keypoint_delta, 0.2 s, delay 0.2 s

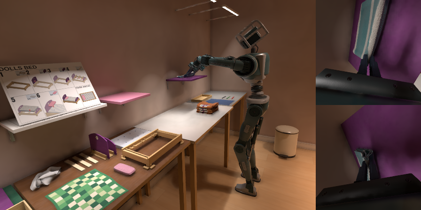R 422 160 2094, -65 67 37, 53 74 -41, 8. L 326 159 1966, -52 67 53, 53 74 -41, 8. Base. Camera 1362, -2 25 97, 100 7 0

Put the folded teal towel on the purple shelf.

R524522483506509494502501497 L523521483502501497506509494 B500500500
